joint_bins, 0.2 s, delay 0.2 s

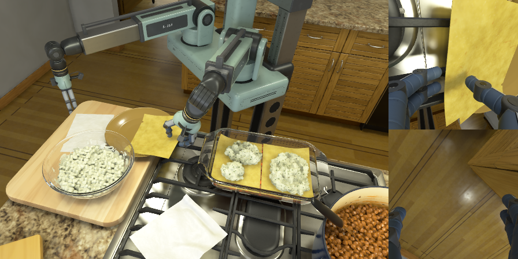R joints 0 86 214 0 -86 -90, 682 -170 896, 0 0 -100, 0 100 0, 126, tips 0 -75 146, 12 74 147, -12 74 147. L joints 37 94 8 23 -102 99, 419 332 994, 12 -40 -91, 66 -66 37, 32, tips 0 25 145, 12 -24 147, -12 -24 147. Torso joints 677. Camera 767 990 1714, -40 -62 -67, -86 50 4

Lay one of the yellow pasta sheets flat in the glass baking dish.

128 128 128 128 128 128 255 128 128 128 128 128 128 128 128 128 128 128 128 128 128 128 39 128 127 128 128 129 128 128 129 128 128
